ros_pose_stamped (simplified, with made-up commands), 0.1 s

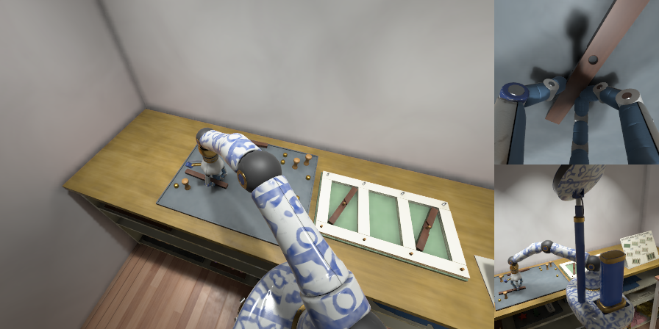R 459 478 24, 0 1 -100, 100 -9 0, 14, tips 0 -21 145, 5 10 140, -5 10 140. Base. Camera 12 176 773, 60 21 -78, 33 -94 0
pose: {position: {x: 0.4587, y: 0.4783, z: 0.0240}, orientation: {x: -0.738, y: -0.675, z: -0.003, w: 0.001}}
gripper: {position: 0.0138}
thumb: {thumb_x: 0.0000, thumb_y: -0.0214, thumb_z: 0.1450}
index: {index_x: 0.0053, index_y: 0.0103, index_z: 0.1404}
middle: {middle_x: -0.0050, middle_y: 0.0104, middle_z: 0.1399}
base: {forward: 0.0000, left: 0.0000, turn_left: 0.000}

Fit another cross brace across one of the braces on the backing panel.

pose: {position: {x: 0.4594, y: 0.4735, z: 0.0316}, orientation: {x: -0.732, y: -0.681, z: -0.003, w: 0.001}}
gripper: {position: 0.0167}
thumb: {thumb_x: 0.0000, thumb_y: 0.0099, thumb_z: 0.1256}
index: {index_x: -0.0178, index_y: -0.0107, index_z: 0.1164}
middle: {middle_x: 0.0168, middle_y: -0.0097, middle_z: 0.1170}
base: {forward: 0.0000, left: -0.0001, turn_left: 0.000}
